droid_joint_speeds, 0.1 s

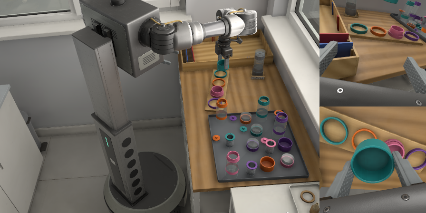R joints 86 25 -108 91 -71 -4 -1, 529 -199 177, 0 0 -100, -39 -92 0, 62. L joints 4 31 -26 90 -41 17 16, 447 123 113, 38 -91 -17, -92 -39 0, 110. Torso joints 911. Base. Camera -691 -1180 1305, 45 59 -68, 74 -67 -9

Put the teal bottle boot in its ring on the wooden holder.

[-0.19, -0.59, 0.01, -1.15, 0.08, 0.27, -0.06, 0.52, -0.01, 0.00, 0.00, 0.01, 0.00, 0.00, 0.00, 0.00, 0.000, 0.000, 0.000, 0.00]
